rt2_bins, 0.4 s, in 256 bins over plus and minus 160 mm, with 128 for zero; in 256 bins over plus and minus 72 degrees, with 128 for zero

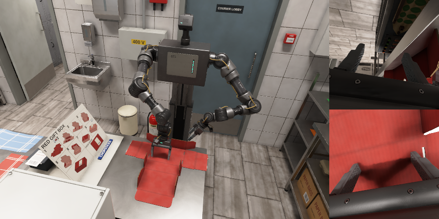R 577 -37 897, 35 -1 -94, -1 -100 0, 100. L 350 129 920, 13 -57 -81, 99 3 14, 75. Base. Camera 1516 159 1930, -81 -16 -57, -21 98 4

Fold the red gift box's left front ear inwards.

0 128 128 128 128 128 128 22 128 130 126 128 128 128 81 128 128 128
